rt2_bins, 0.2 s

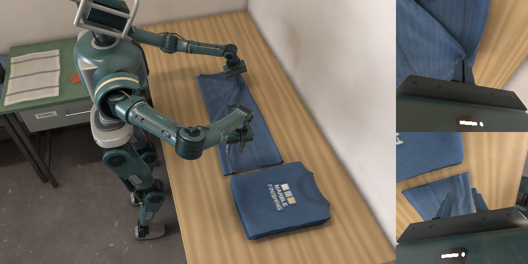R 446 -315 953, -11 -1 -99, -99 1 11, 44. L 623 179 862, 25 0 -97, 97 -5 25, 2. Base. Camera 129 -1148 2114, 13 64 -76, 97 -23 -3

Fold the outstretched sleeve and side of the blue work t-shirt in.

0 128 128 128 128 128 128 153 131 129 119 123 125 140 255 128 128 128
